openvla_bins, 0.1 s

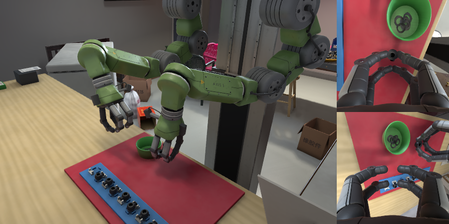R -153 61 762, 31 94 14, 64 -10 -76, 18, tips 19 -17 130, 18 17 131, -18 17 130, -18 -16 130. L -6 133 734, -10 84 54, 55 -40 73, 14, tips 18 14 146, 18 -16 146, -18 -6 142, -18 4 142. Base. Camera 508, 0 -89 -45

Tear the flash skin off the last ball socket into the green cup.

137 133 119 128 128 128 36 128 128 128 128 128 128 128 128 128 128 128 128 120 124 129 152 114 129 0 128 129 129 128 127 129 128 127 129 128 129 129 128 128 128
